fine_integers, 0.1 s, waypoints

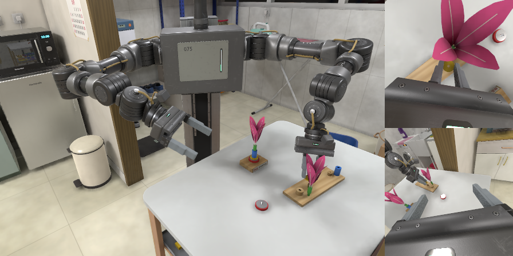R 660 -56 1036, 36 83 -42, 92 -40 0, 110. L 594 304 841, 35 -13 -93, -34 -94 0, 25. Base. Camera 1233 -89 1396, -88 2 -48, 5 100 -4
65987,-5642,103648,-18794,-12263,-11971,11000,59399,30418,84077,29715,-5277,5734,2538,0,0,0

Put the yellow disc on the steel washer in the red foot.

65995,-5658,103631,-18744,-12178,-11942,11000,58663,27597,86808,29692,-5449,5739,6,22,-1,-13
